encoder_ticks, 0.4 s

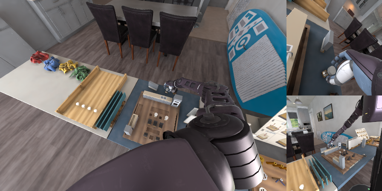R joints 34 56 -67 51 117 -19 -47, 477 -437 55, 0 0 -100, 99 16 0, 36, tips 12 15 104, 20 63 105, 6 63 105, -9 34 55, -18 33 50. Torso joints 802. Base. Head -25 58. Camera 113 -33 749, 48 -22 -85, -42 -91 0
2431,2689,1283,2634,3384,1831,1509,36,12,15,104,20,63,105,6,63,105,-9,34,55,-18,33,50,802,0,0,2048,1765,2707

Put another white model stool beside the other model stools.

2433,2690,1280,2636,3382,1832,1513,23,12,19,104,20,61,105,6,61,105,-9,34,55,-18,33,49,802,0,0,2048,1766,2707
